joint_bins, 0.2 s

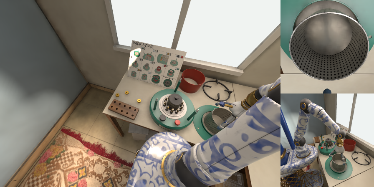R joints 25 18 -12 115 6 46 -10, 411 -231 919, 0 -1 -100, 86 -50 0, 142, tips 0 -90 142, 78 45 142, -78 45 142. Torso joints 500. Base. Camera 35 174 1515, 53 18 -83, 32 -95 -1

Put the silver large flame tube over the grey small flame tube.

128 129 128 127 128 127 128 255 128 128 128 128 128 128 128 128 128 128 128 128 128
